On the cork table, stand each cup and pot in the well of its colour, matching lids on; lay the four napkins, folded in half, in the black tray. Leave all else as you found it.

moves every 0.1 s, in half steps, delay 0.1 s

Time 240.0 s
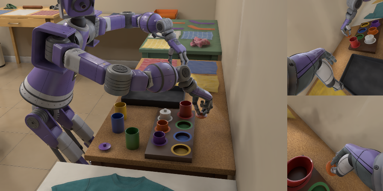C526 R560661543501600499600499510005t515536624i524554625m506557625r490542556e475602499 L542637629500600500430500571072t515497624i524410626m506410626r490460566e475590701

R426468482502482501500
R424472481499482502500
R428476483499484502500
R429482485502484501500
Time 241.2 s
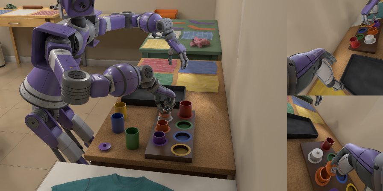C526 R518655533501600499591499541005t515536624i524554625m506557625r490542556e442596471 L542637629500600500430500571072t515497624i524410626m506410626r490460566e475590701

R496522499500498503500
R500520500
R500514500
hold
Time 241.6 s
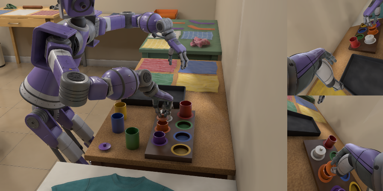C526 R517659533500600500591500542005t515536624i524554625m506557625r490542556e442597472 L542637629500600500430500571072t515497624i524410626m506410626r490460566e475590701

hold
hold
R500504500
R500510500
R500512500
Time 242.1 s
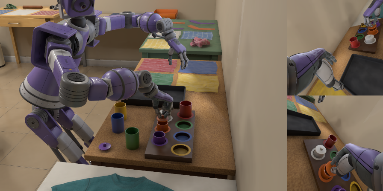C526 R517659533500600500591500541005t515536624i524554625m506557625r490542556e442598472 L542637629500600500430500571072t515497624i524410626m506410626r490460566e475590701

R500512500
R502512501
R502510501
R500508500
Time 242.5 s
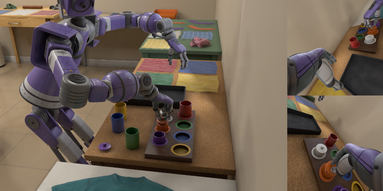C526 R517662533500600500591500541005t515536624i524554625m506557625r490542556e442599472 L542637629500600500430500571072t515497624i524410626m506410626r490460566e475590701

R500506500
R500506500
R500506500
R500508500
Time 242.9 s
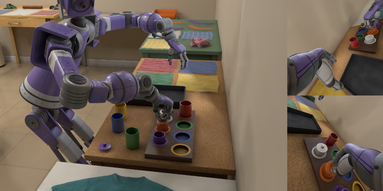C526 R517663533500600500591500541005t515536624i524554625m506557625r490542556e442600472 L542637629500600500430500571072t515497624i524410626m506410626r490460566e475590701

R500506500
R500504500
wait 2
Rt500505498i499498499m500497499
Rt500501500i500500501m500499500
Rt500499500i500501500m500501500
Rt500498500i500502500m500502500
R498504499t500498500i500503500m500503500
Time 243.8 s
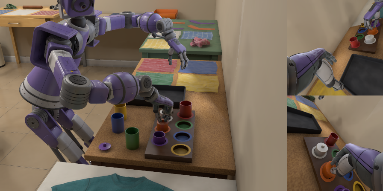C526 R517664533500600500591500541007t515534624i524555626m506558625r490542556e442600472 L542637629500600500430500571072t515497624i524410626m506410626r490460566e475590701

Rt500497500i500504500m500503500
Rt500490500i501512500m500509500r500499504
Rt500486500i501517500m500510500r500499505
Rt500486500i500516499r500499505
Ri499511499r500499506
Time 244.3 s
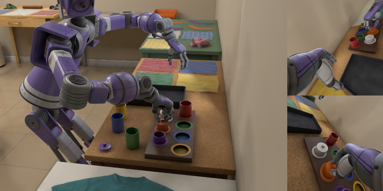C526 R517664533500600500591500541024t515527624i524565625m506566625r490541559e442600472 L542637629500600500430500571072t515497624i524410626m506410626r490460566e475590701

Rt500501500m500503500
Rt500504501i500497501m500503501r500500504
Rt500505500i500494501
Rt500503500r500500501
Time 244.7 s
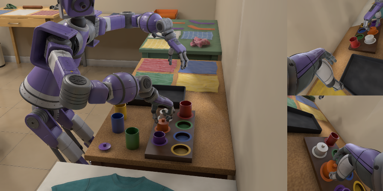C526 R517664533500600500591500541036t515521624i524575624m506569624r490540565e442600472 L542637629500600500430500571072t515497624i524410626m506410626r490460566e475590701

Rt500504499i500501500m500499500
Rt500508499i499500500m500497500r500500498
Rr500500497
Rm500497500
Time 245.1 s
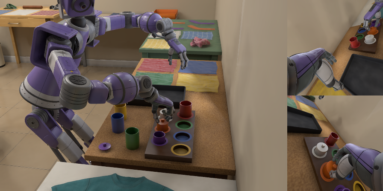C526 R517664533500600500591500541029t515526624i523572625m506567625r490540565e442600472 L542637629500600500430500571072t515497624i524410626m506410626r490460566e475590701

Rr500500497
Rr500500497
Rt500501500m500501500
R500498500i500499500
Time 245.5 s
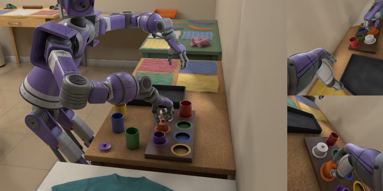C526 R517664533500600500591500541025t515529624i523572625m506565625r490540562e442600472 L542637629500600500430500571072t515497624i524410626m506410626r490460566e475590701

R500488500t500497500m500503500r500500502
R500472500t500495501i501499500m500504501r500500505e500482497
R502456501t500494501i501499500r500500505
R496450499
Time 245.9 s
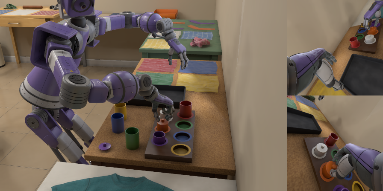C526 R517662533500600500591500541028t515527624i523571625m506568625r490540563e442599472 L542637629500600500430500571072t515497624i524410626m506410626r490460566e475590701

R485450494500498500500t500498500i500499500m500501500
R468460483500494500500
R450474473500490500500
R435490467500488500500
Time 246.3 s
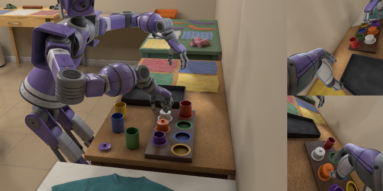C526 R514652532500600500590500543032t515523624i524570625m506570625r490540566e438594470 L543637629500600500430500571072t515497624i524410626m506410626r490460566e475590701

R431498466500486500500
R429500465500486500500
R430502463502486501500
R429500462500486503500
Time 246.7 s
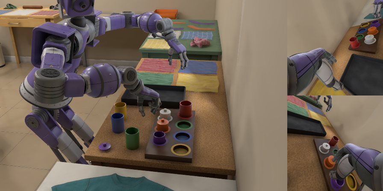C526 R500651525501600499586499551032t515523624i524570625m506570625r490540566e422591466 L542637629500600500430500571072t515497624i524410626m506410626r490460566e475590701

R429500465499486502500
R429500465500486500500
R429502465500486500500
R432500464499486502500
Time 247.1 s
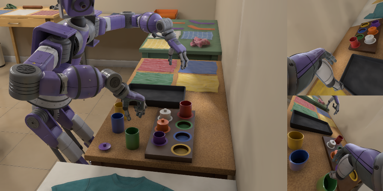C526 R485651517501600500580500560032t515523624i524570625m506570625r490540566e404587465 L542637629500600500430500571072t515497624i524410626m506410626r490460566e475590701

R429502465500484503500e418482516
R429506467502484501500e422486522
R433514473500486500500e430488523
R437524481499486502500
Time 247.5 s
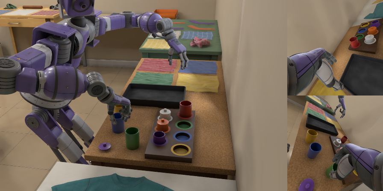C526 R471651510501600500574499568032t515523624i524570625m506570625r490540566e387583469 L542637629500600500430500571072t515497624i524410626m506410626r490460566e475590701

R441534489499486502500
R452540494499488502500 L500500500
R464544498500490500500
R478544499
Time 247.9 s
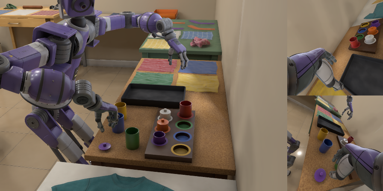C526 R459657508501600500567500574032t515523624i524570625m506570625r490540566e378580473 L542637629500600500430500571072t515497624i524410626m506410626r490460566e475590701

R490546500
R497540500
R500532500
R500518500
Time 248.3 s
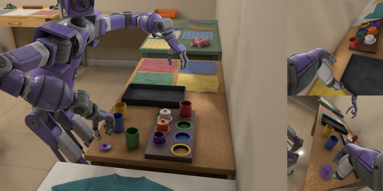C526 R456666508501600500565500576032t515523624i524570625m506570625r490540566e380581472 L542637629500600500430500571072t515497624i524410626m506410626r490460566e475590701

R500508500
hold
R500500500
hold
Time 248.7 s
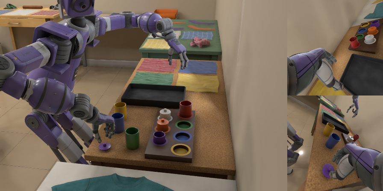C526 R456669507501600500566500576032t515523624i524570625m506570625r490540566e382581471 L542637629500600500430500571072t515497624i524410626m506410626r490460566e475590701

R500504500t500503500i500499500m500498500
R500512500t501507499i500497500m500496499r500500498
R500522500t500502500i500499500m500499500r500499500
R500528500t500499500r500500501
R500528500r500500501
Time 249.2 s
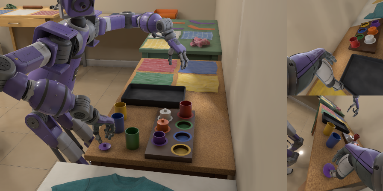C526 R456671507501600500566500576025t516528624i524568625m506568625r490540565e383582470 L542637629500600500430500571072t515497624i524410626m506410626r490460566e475590701

R500524500
R500516497
hold
R500502500
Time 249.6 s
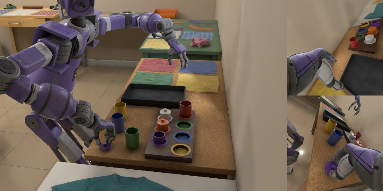C526 R456676507501600500566500576029t515525624i524569625m506569625r490540566e386583469 L542637629500600500430500571072t515497624i524410626m506410626r490460566e475590701

hold
Rt500505500i500495500m500495500
hold
Rt499500500i500495500m500495500
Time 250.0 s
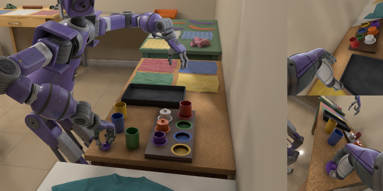C526 R456676507501600500566500576028t515525624i524568625m506568625r490540566e386583469 L542637629500600500430500571072t515497624i524410626m506410626r490460566e475590701

Rt500499500i500495500m500495500
Ri500495500m500495500
Ri500495500m500495500
Ri500494500m500495500
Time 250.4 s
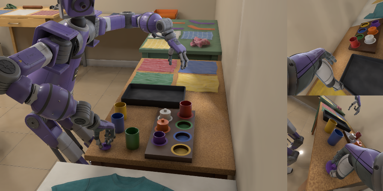C526 R456676507501600500566500576021t515526625i524562626m506561625r490540566e386583469 L542637629500600500430500571072t515497624i524410626m506410626r490460566e475590701

Ri500494500m500495500
Ri500494500m500495500
Ri500500499m500494500
Rt500504499i499498499m500499499
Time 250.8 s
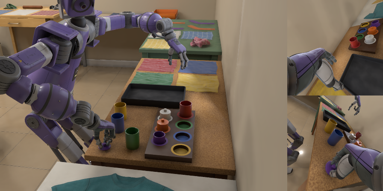C526 R456676507501600500566500576015t515526625i524556626m506555626r490540566e386583469 L542637629500600500430500571072t515497624i524410626m506410626r490460566e475590701

Rt501509498i499497498m500499498r500500499
Rt501512497i499494498m500497497r500500497
hold
Rt500505499i499496499m500498499r500500497
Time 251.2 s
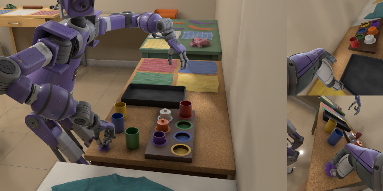C526 R456676507501600500566500576007t515531623i524554625m506553624r490540565e386583469 L542637629500600500430500571072t515497624i524410626m506410626r490460566e475590701

Rr500500497
hold
Rt501506499i499496499r500500497
hold
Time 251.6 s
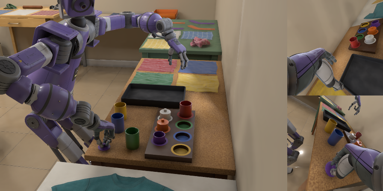C526 R456676507501600500566500576007t515531624i523553625m506552624r490540561e386583469 L542637629500600500430500571072t515497624i524410626m506410626r490460566e475590701

R500494500m500498500r500501497
R503484500
R504470498e480498507
R505454496t501507499i499495499m499497499r500501499
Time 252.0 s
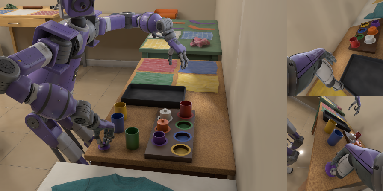C526 R456675507501600500566500576007t515531624i523553625m506552625r490541558e386583469 L542637629500600500430500571072t515497624i524410626m506410626r490460566e475590701

R509442494500502500500
R509436494500504500500
R512436497i499494498m500497499r500501499
R517438498500504500500t501509498i499493498m500497499
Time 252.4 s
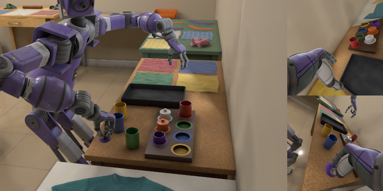C526 R458664506501600500566500575006t515532624i524553626m506552625r490542557e380581472 L542637629500600500430500571072t515497624i524410626m506410626r490460566e475590701

R531448498502506501500t501510497i498493497m500496498
R552462501502512501500t501511497i498492497
R572478504500516500500
R580490507500518500500
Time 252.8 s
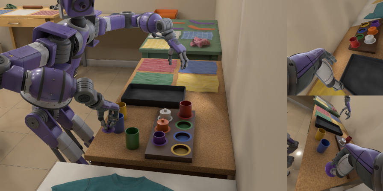C526 R464653506500600500570500571005t515532624i524553626m506551624r490543556e381581471 L542637629500600500430500571072t515497624i524410626m506410626r490460566e475590701

R584498508500520500500t501509497i498493497m500498499
R584500508500520500500t501510497m500497499
R581500508498518499500t501511497
R584500508500518497500
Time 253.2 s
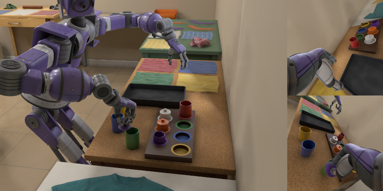C526 R481652507500600500579500561005t515532624i524552626m506551624r490543556e396585466 L542637629500600500430500571072t515497624i524410626m506410626r490460566e475590701

R584500508500518497500i498492497
R581498508500518500500
R578498508500518500500e574512501
R577498507498516499500
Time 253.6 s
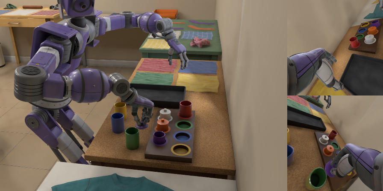C526 R500652509499600500587500550004t515532624i525552626m506551625r490543556e416590465 L542637629500600500430500571072t515497624i524410626m506410626r490460566e475590701

R564502505500514497500
R542512504501510498500
R524520501500506500500
R512524501
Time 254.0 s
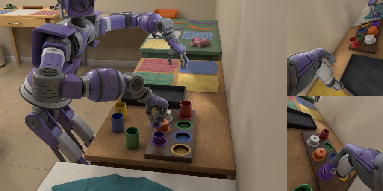C526 R511653510500600500591500542004t515532624i525552626m506551625r490543556e424591466 L542637629500600500430500571072t515497624i524410626m506410626r490460566e475591701

R504524501
R500524500
R498518499t503511497i497492497
R500508500
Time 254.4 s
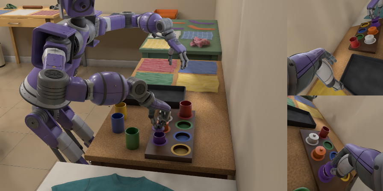C526 R512658510500600500591500541004t515532624i525552626m506551625r490543556e426593466 L542637629500600500430500571072t515497624i524410626m506410626r490460566e475591701

hold
Rt502507498i498493497m500499499
Rt501507498
R502502501
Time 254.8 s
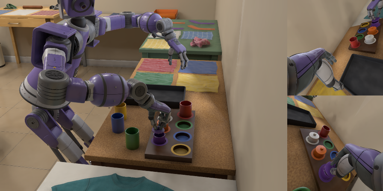C526 R512659510500600500591500541005t516532624i524553626m506551625r490543556e426593466 L542637629500600500430500571072t515497624i524410626m506410626r490460566e475591701

R504506501
R506510502
R504512501
R501512498
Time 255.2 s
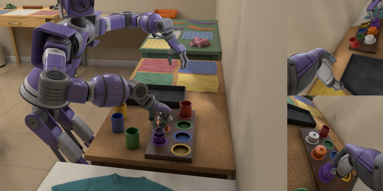C526 R513660511500600500591500542005t515532624i524552625m506551624r490543556e428594467 L542637629500600500430500571072t515497624i524410626m506410626r490460566e475591701

R500510497
R500508500
R500508500
R500508500
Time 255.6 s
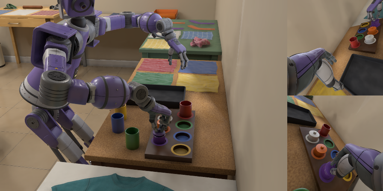C526 R513662510500600500591500541005t515532624i524552625m506551624r490543556e428594467 L542637629500600500430500571072t515497624i524410626m506410626r490460566e475591701

R500508500
R499506502
R500508500
R500506500
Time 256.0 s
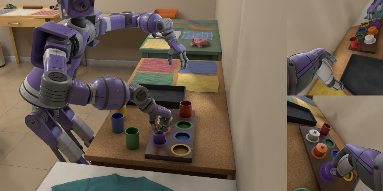C526 R513664510500600500591500541005t515532624i524552625m506551624r490543556e428595467 L542637629500600500430500571072t515497624i524410626m506410626r490460566e475591701

hold
Rt502509497i498493497m500499500
Rt502511497i498492497
Rt502512497m500498500
Rt501506499i499496499m500499500
Rt500499500i499500500m500500499
Ri500501500m500501500
Rt500498500i500502500m500502500
Rt500498500i500502500m500503500
Rt500497500i500503500m500504500
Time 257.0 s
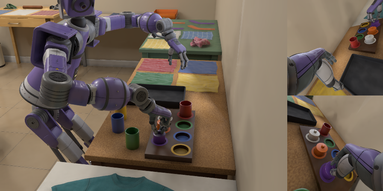C526 R513664510500600500591500541008t515529624i524553625m506552624r490543556e428595467 L542637629500600500430500571072t515497624i524410626m506410626r490460566e475591701

Rt500491500i501516501m500513500r500499504
Rt500488500i500516500m500515501r500498506
Rt500488500i500517499r500497507
Rt500493500i499514498m500506501r500499505
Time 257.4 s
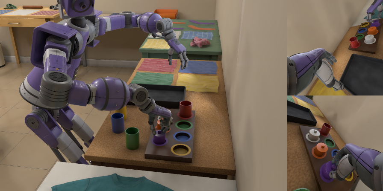C526 R513664510500600500591500541030t515520624i524566625m506566625r490541561e428595467 L542637629500600500430500571072t515497624i524410626m506410626r490460566e475591701

Rt500501500i499510498r500500504
R500502500t500506500i500500501m500502500
Rt500507500i501494502m500503501
Rt500505500
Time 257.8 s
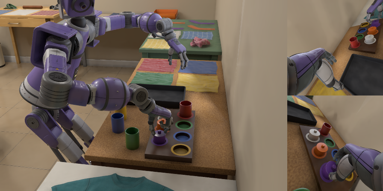C526 R513664510500600500591500541037t515520624i523575625m506568625r490541565e428595467 L542637629500600500430500571072t515497624i524410626m506410626r490460566e475591701

Rt500502500i500501500m500502501
Rt500506499i499501499m500497500
Rt501508498i499500499m500496499r500500497
Rt501507499
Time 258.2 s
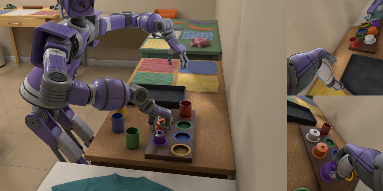C526 R513664510500600500591500541030t515524624i523572625m506566625r490541565e428595467 L542637629500600500430500571072t515497624i524410626m506410626r490460566e475591701

Rr500500497
Rr500500497
Rt501505499
Rr500501498
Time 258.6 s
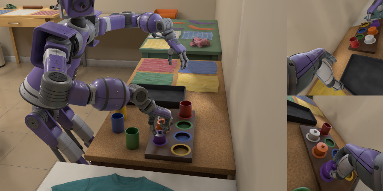C526 R513664510500600500591500541028t515525624i523571625m506565624r490541561e428595467 L542637629500600500430500571072t515497624i524410626m506410626r490460566e475591701

Rr500501498
R502496501r500501498
R502488501
R502474501t500501500i500502501m500502501
R500462500t500488502i501509501m500512502r500499503
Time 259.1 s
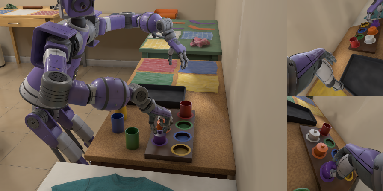C526 R513663510500600500591500541024t515529623i523571625m506565624r490542559e428595467 L542637629500600500430500571072t515497624i524410626m506410626r490460566e475591701

R496454499t500477502i501517501m500522502r500499505
R490450500t500476501i500517500m500522501r500499506
R476456499500498500500m500516499r500499505
R458468496500492500500
